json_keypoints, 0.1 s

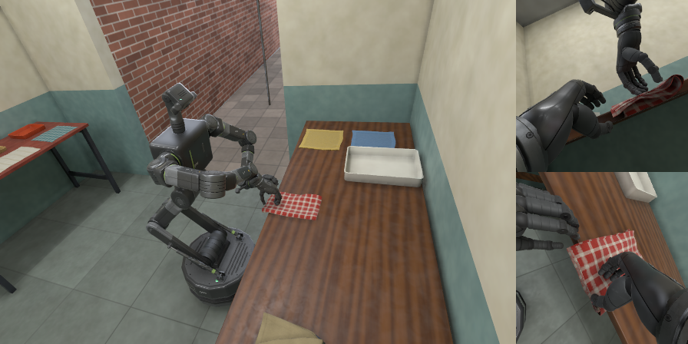R 442 -13 21, -5 -17 -98, 87 48 -13, 43, tips 15 18 124, 21 75 126, 4 76 125, -13 77 122, -28 78 109. L 422 104 2, 89 -33 -32, -34 0 -94, 40, tips 15 -19 124, 21 -74 125, 4 -75 125, -13 -75 122, -27 -77 109. Base. Camera 847 -1014 986, -33 75 -58, 94 31 -13
{"right": {"points": [447.9, 6.6, 139.4, 414.6, -28.4, 25.2, 469.0, 1.8, 17.3], "thumb": [15.0, 17.9, 124.3], "index": [20.8, 75.5, 125.8], "middle": [4.0, 75.7, 125.3], "ring": [-12.8, 76.5, 121.8], "little": [-27.6, 78.3, 109.5]}, "left": {"points": [315.8, 144.0, 40.9, 412.1, 104.4, -25.9, 432.6, 104.6, 30.5], "thumb": [14.9, -19.3, 124.3], "index": [21.1, -74.2, 125.0], "middle": [3.8, -74.5, 125.0], "ring": [-12.9, -75.0, 121.8], "little": [-27.4, -76.6, 109.5]}, "base": [0.0, 0.0, 0.000]}

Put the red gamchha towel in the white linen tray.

{"right": {"points": [445.6, 5.0, 147.8, 411.6, -30.4, 33.9, 466.5, 0.1, 25.6], "thumb": [15.5, 18.5, 124.3], "index": [21.1, 75.6, 126.1], "middle": [4.1, 75.3, 125.2], "ring": [-12.7, 75.8, 121.8], "little": [-27.6, 78.5, 109.5]}, "left": {"points": [315.1, 144.2, 39.3, 410.9, 104.6, -28.7, 432.3, 104.7, 30.0], "thumb": [14.9, -17.7, 124.3], "index": [21.1, -75.8, 125.0], "middle": [3.8, -75.0, 125.0], "ring": [-12.8, -76.0, 121.8], "little": [-27.5, -78.2, 109.5]}, "base": [-0.2, -0.1, 0.000]}
